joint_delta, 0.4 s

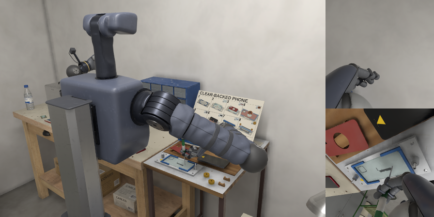R joints 41 50 -60 100 114 -67 99, 409 -79 127, -33 94 4, -1 4 -100, 49, tips 15 13 124, 25 76 125, 4 78 125, -10 43 56, -22 41 51. L joints 33 19 53 134 62 -85 72, 432 404 527, 71 -68 17, -67 -73 -14, 96, tips 15 12 123, 21 -106 124, 4 -106 125, -13 -107 122, -28 -104 102. Torso joints 807. Base. Camera -551 -718 701, 74 59 -32, 61 -79 -4

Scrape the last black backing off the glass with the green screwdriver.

R508459486509465522545485t501512499i498498500m502497500r500500500l500499501 L501500498504498499503500 B500500500
